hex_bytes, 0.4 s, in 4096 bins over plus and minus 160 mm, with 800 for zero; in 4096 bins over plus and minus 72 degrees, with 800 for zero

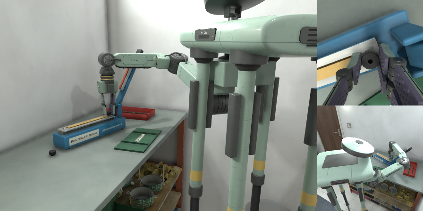R -242 332 1235, 0 100 0, 85 0 53, 24. Base. Camera 436, 0 24 97, 100 -1 0

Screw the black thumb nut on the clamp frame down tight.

8017FD7F4801801464B3B800800800
